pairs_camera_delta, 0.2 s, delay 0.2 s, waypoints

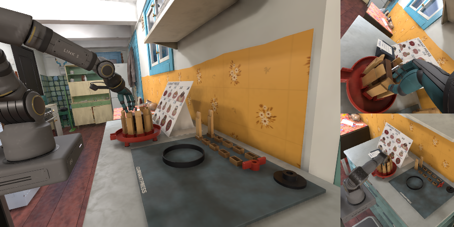R -186 -19 729, 15 94 30, 31 -33 89, 18, tips 13 24 105, 18 55 106, 4 54 105. Base. Camera 282, -8 -98 -20

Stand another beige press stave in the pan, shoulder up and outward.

position x=+92 y=-26 z=-19 rotation rx=+0.6 ry=+15.4 rz=+4.4 grip=-1 thumb thumb_x=+0 thumb_y=+0 thumb_z=+0 index index_x=+0 index_y=+0 index_z=+0 middle middle_x=+0 middle_y=+0 middle_z=+0 | base forward=+0 left=+0 turn_left=+0.0
